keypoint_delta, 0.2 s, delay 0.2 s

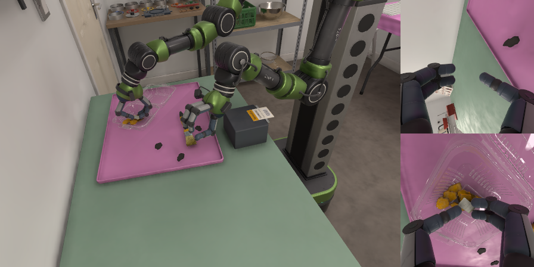R -277 552 769, 0 100 0, 91 0 41, 15, tips 0 -18 129, 12 15 130, -12 14 130. L -58 452 535, -65 45 -61, 34 89 31, 39, tips 0 29 129, 12 -27 130, -12 -27 131. Base. Camera 1411, -5 64 77, 100 7 0

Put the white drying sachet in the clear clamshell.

R501503500513499507486499495t500506498i500495498m500496499 L500500500498496498501504501t500500500i500499500m500500500 B500500500
